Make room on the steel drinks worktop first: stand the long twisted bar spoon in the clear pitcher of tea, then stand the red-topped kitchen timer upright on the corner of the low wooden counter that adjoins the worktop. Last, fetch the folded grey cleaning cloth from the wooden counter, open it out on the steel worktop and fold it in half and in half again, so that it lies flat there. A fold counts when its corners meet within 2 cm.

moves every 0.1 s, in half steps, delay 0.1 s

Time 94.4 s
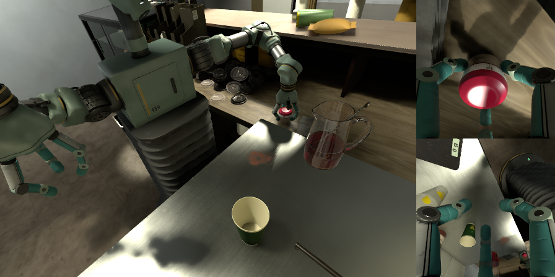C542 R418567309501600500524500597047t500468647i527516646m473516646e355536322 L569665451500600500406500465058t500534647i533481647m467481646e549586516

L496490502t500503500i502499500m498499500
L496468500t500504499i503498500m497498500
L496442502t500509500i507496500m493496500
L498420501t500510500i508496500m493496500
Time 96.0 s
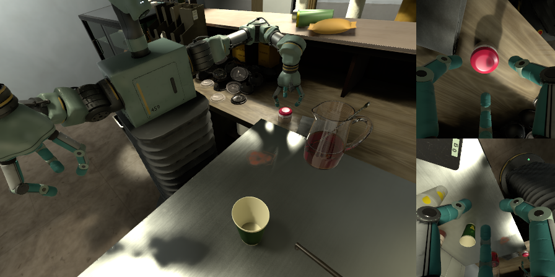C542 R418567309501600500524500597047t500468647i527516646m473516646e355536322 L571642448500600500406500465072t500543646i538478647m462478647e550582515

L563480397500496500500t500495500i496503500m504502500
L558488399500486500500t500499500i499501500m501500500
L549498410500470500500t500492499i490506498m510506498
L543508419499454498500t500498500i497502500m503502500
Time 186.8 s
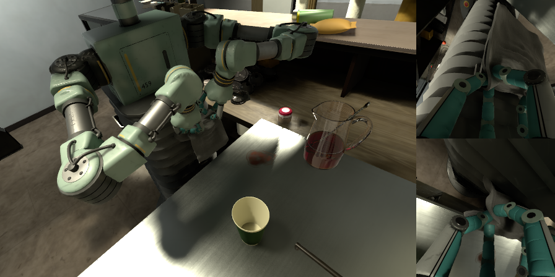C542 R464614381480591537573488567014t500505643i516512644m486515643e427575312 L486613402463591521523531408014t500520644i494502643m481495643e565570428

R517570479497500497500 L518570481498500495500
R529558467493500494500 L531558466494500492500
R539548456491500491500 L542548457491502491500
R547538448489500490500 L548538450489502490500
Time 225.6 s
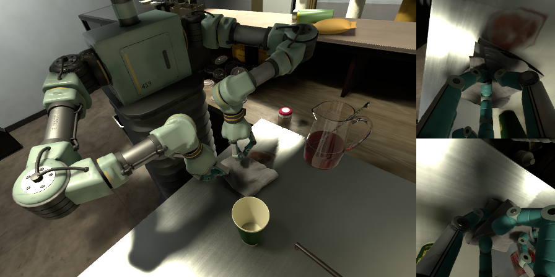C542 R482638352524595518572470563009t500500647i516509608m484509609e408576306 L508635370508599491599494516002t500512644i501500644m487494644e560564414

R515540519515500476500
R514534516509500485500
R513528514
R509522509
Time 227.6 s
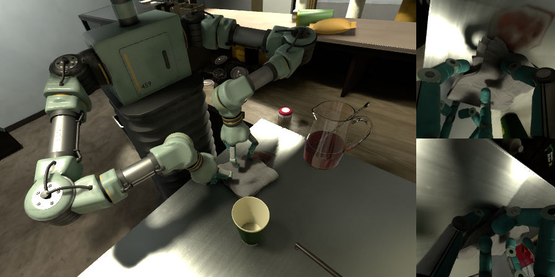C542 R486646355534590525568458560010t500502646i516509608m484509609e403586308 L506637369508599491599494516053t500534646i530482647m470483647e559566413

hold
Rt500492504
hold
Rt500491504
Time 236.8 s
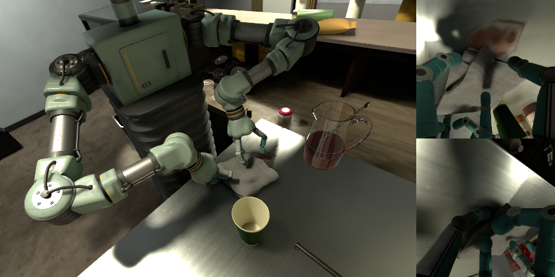C542 R486646355535590525568457560009t500501646i516509608m484509609e403586308 L515638372521593469598481510076t500545646i544479647m461478647e563562420

L480482494i495499500
L474486490i495499500
L473490488
Rt500488505
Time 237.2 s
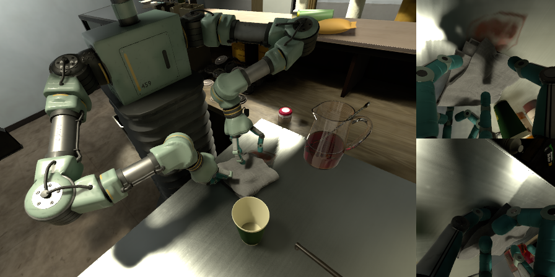C542 R486646355535590525568457560009t500501646i516509608m484509609e403586308 L512636371521593469598481510074t500545646i540478647m461478647e561561416

hold
hold
hold
L494502507500502500500t500495500i495502500m504503500
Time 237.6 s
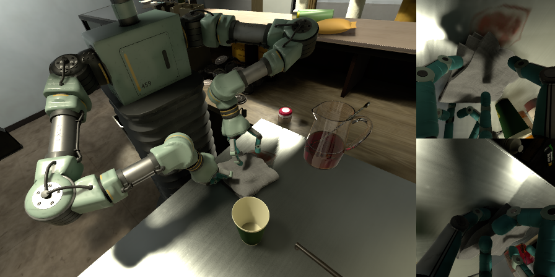C542 R486646356535590525568457560009t500500646i516509608m484509609e403586308 L511636371521593469598481510074t500545646i539478647m461478647e560561414

L491504513499504498500t500490500i491505500e498498495
Rt500489506 L487508519t500495500i495502500m504503500e494490487
L485510520497506499500t500495500i495503500m505502500e491472480
L485510520497506499500t500497500i497502500m505502500e482448464
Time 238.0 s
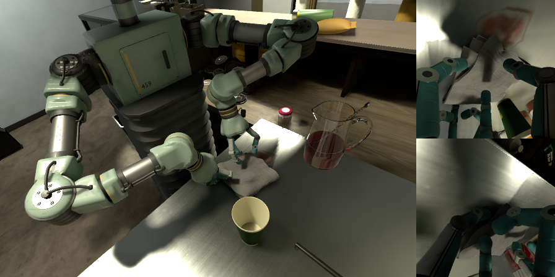C542 R486646355535590525568457560009t500500646i516509608m484509609e403586308 L509637373521592468598481508061t500538647i533481647m465480647e559560413

L485512520497506499500t500499500i498501500m501500500e470422448
L487512515498506501500t500492498i490506497m509505497e449398431
Rt500489505 L492514512500504500500t500499500i499501500m501501500e434392422
L499514507t500494499i492504498m508505498e442418439
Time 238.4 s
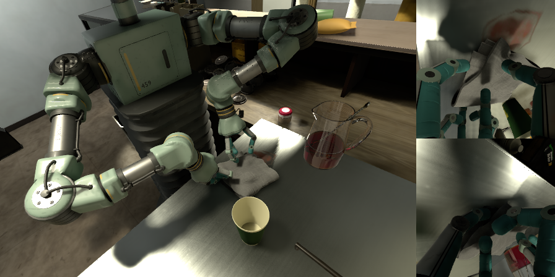C542 R486645355535590525568457560009t500500646i516509608m484509609e403586308 L507639375520592466598481505048t500532646i527485646m472484645e553546403

L502514505504498498500t500503501i504498501m498499501
L503514501504498500500
L502514499t500498501i499500501m501501501
L502510499t500496499i495503499m504502499
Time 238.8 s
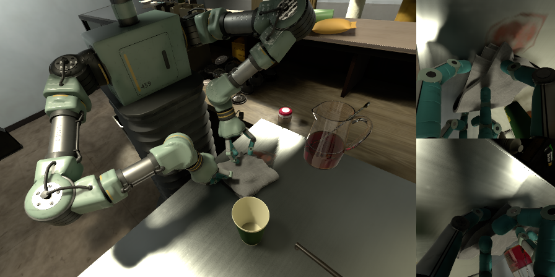C542 R486646355535590525568457560009t500501646i516509608m484509609e403586308 L508642375520592467598480505051t500534646i529483646m471483646e548541398

L502506499t500487496i483510494m516509495
L502502499t500498500i498501500m502501500
L502500499t500490497i488507495m512507495
L502498499505500502500t500482493i480511489m521512489
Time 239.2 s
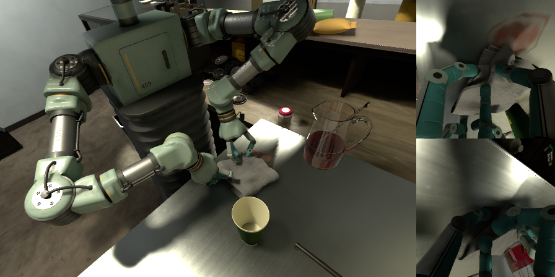C542 R486646355535590525568457560009t500501646i516509608m484509609e403586308 L508643375520593468598481505032t500526645i520489644m479488644e548542398

L502496499510500507500t500475488i472516482m529517482
L504494498516500510500t500480490i477513485e522492530
L503494497518500511500t500484492m520512487
Rt500488506 L503494497516500510500t500485493m520512487e525502531
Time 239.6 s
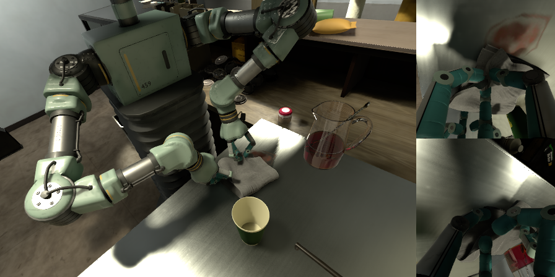C542 R486646355535590525568457560009t500501646i516509608m484509609e403586308 L508643374516595474599484504008t500513641i509495640m489493640e550540401

Lt500485493i481511487m521512487
L500498500503500503500t500484492i480511486m521513486e520516520
L500498500t500483491i479512485m522514485e515518515
L501498497i479512484m523514484e515520515
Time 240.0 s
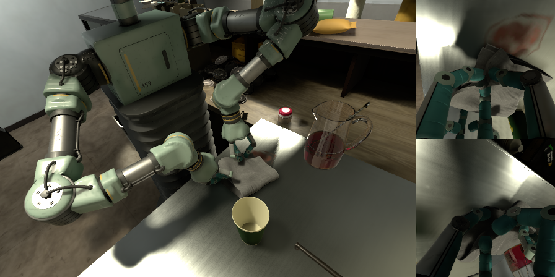C542 R486645355535590525568457560009t500500646i516509608m484509609e403586308 L509642374513597478599487503008t500513642i509495642m489493642e553542404

Lt500482490i478513483e512518512
L501498497
Le509520511
L501498497t500481489i477513482m524515482
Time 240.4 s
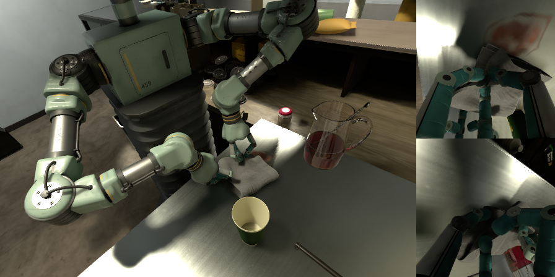C542 R486645355535590525568457560009t500500646i516509608m484509609e403586308 L509642373513597478599487503007t500512643i509495642m490493642e554544405

Le509520511
hold
hold
hold
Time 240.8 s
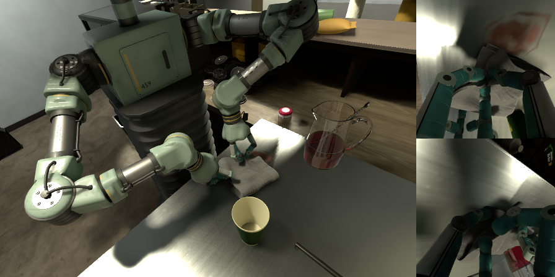C542 R486646355535590525568457560009t500500646i516509608m484509609e403586308 L509642373514597478599487503007t500512643i508495642m490493642e555546407

hold
hold
L500492500e505502506
L502484499e508502512
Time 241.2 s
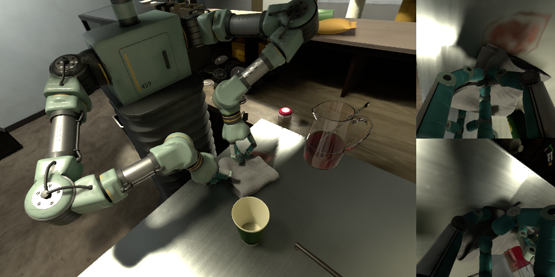C542 R486645355535590525568457560009t500500646i516509608m484509609e403586308 L509642373514597478599487503007t500512643i508495642m490493642e556547407

L502478499e512500517
L502476499t500481489e509502516
L500476500e508500514
L499476498e508498512
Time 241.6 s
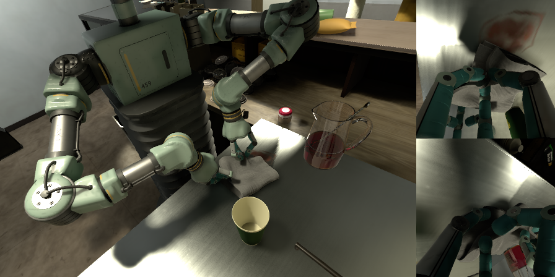C542 R486645355535590525568457560009t500500646i516509608m484509609e403586308 L509639373513597478599487503007t500512643i509495642m490493642e557547409

L500482500e507498510
Le506502508
hold
hold
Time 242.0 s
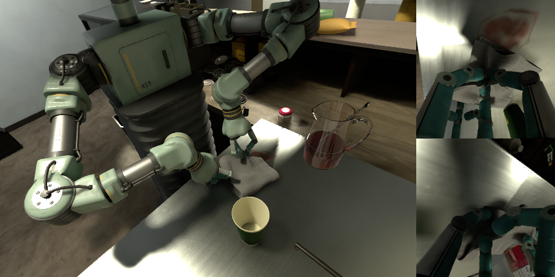C542 R486646355535590525568457560009t500500646i516509608m484509609e403586308 L510637372513597478599487503007t500512643i509495643m490493642e558547411

hold
L499500507
L500500515
L499502522
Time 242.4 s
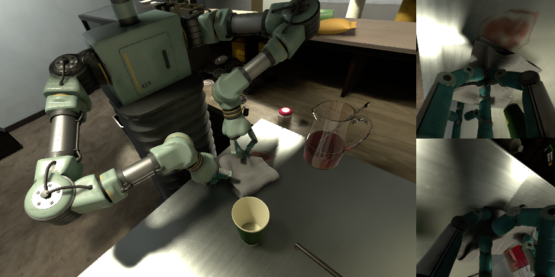C542 R486645355535590525568457560009t500500646i516509608m484509609e403586308 L510637373514597478599487503007t500512643i509495643m490493642e558547411

L499504522e508518514
L498508521e512528517
L498512516e511530515
L499516512e506526508
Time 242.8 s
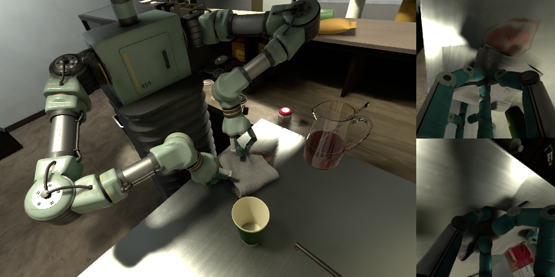C542 R486645355535590525568457560009t500500646i516509608m484509609e403586308 L510638376513597478599487503007t500512643i509495643m490493642e560550413

L498516510e504520505
L499512507e501514502
Le504508505
hold
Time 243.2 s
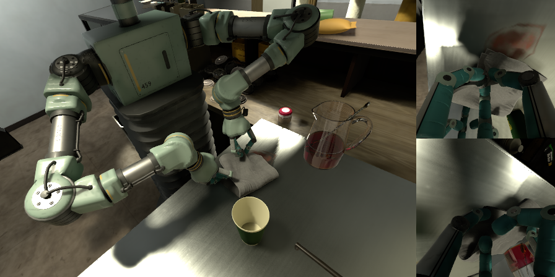C542 R486645355535590525568457560009t500500646i516509608m484509609e403586308 L510640377513597478599487503007t500512643i508495643m490493642e560553413

hold
hold
hold
L500492500
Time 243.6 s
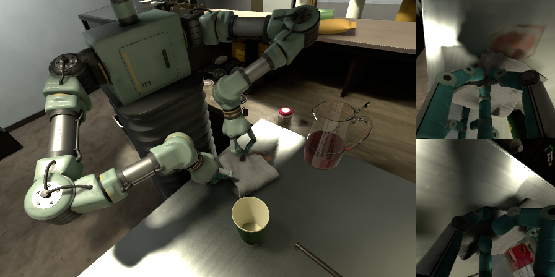C542 R486645355535590525568457560009t500500646i516509608m484509609e403586308 L510640377513597478599487503007t500512643i508495643m490493642e560553414

L502484499
L504478500
L507476501
L512478503
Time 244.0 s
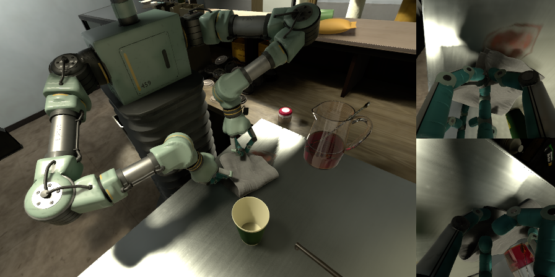C542 R486645355535590525568457560009t500500646i516509608m484509609e403586308 L510638377513597478599487503007t500512643i509495643m490493642e560551415

L515480504
L518482505
L516484506
L511486506i476514481
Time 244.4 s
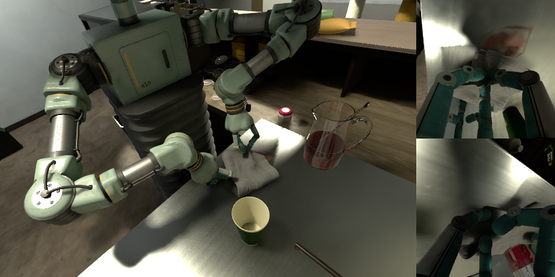C542 R486645355535590525568457560009t500500646i516509608m484509609e403586308 L513635378513597478599487503007t500512643i509495643m490493642e562549418

L506492504
L498502501
L493510499t500481488m525515481
L488516499
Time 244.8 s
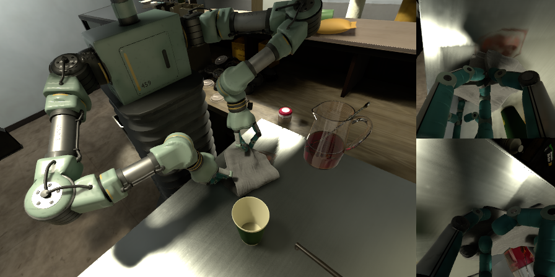C542 R486645355535590525568457560009t500500646i516509608m484509609e403586308 L514635378513597478599487503007t500512643i508495643m490493643e562549419

L488518497
L488520497
Rt500488505 L488520497e492514482
L488520497
